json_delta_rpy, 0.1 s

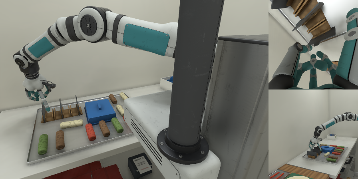R 696 498 1000, 40 -1 -91, 1 100 0, 20, tips 0 -18 146, 111 -36 130, 11 15 147, -10 15 147, 20 6 93. Base. Camera -233 362 1375, 84 -38 -39, -41 -91 0

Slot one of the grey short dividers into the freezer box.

{"arm": {"position": {"x": -0.1, "y": 0.4, "z": 0.4}}}
